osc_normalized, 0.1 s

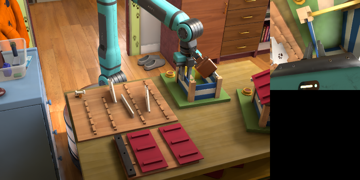R 574 129 93, 0 0 -100, 25 97 0, 17. Camera 1525 -630 839, -73 39 -56, 47 88 -1

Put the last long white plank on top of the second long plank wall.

[0.003, -0.003, 0.047, 0.000, 0.000, 0.000, 0.69]
